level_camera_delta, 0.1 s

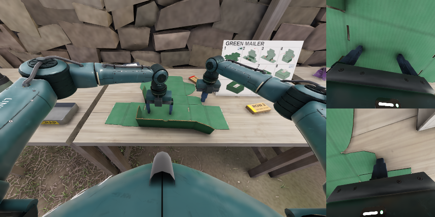R 231 414 478, 1 100 0, 100 -1 -5, 0. L -18 411 383, 0 100 1, 100 0 -7, 100. Base. Head 0 46. Camera 1206, 0 71 70, 100 0 0

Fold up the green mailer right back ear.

R488500500499499502500 L501518500499501500501 E499500
